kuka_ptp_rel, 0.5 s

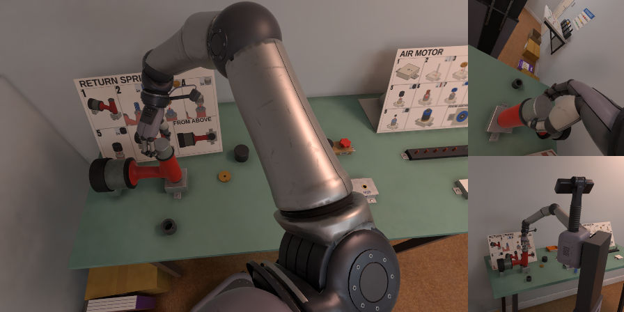R joints 122 14 14 73 13 -71 -126, 505 -103 221, 0 0 -100, -49 87 0, 42, tips 14 9 105, 19 64 106, 4 64 106, -9 36 47. Torso joints 835. Base. Head -37 57. Camera 107 -43 715, 44 -33 -84, -60 -80 0

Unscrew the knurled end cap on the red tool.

PTP_REL {A1 0.14, A2 0.09, A3 -0.06, A4 0.25, A5 0.23, A6 0.36, A7 0.41}
GRIP(56.9)
SET_thumb({thumb_x -0.2, thumb_y -3.6, thumb_z 0.0})
SET_index({index_x 1.4, index_y 10.4, index_z 0.1})
SET_middle({middle_x 0.8, middle_y 9.8, middle_z -0.4})
SET_ring({ring_x 0.0, ring_y -1.6, ring_z 5.7})
